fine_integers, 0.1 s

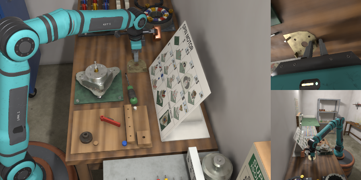R 750 196 816, 0 0 -100, 37 93 0, 22. Camera 233 -841 1801, 30 62 -73, 89 -46 -1
75010,19604,81600,5975,30808,-63,2151

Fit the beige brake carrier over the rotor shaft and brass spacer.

75022,19606,81656,5990,30883,7,0
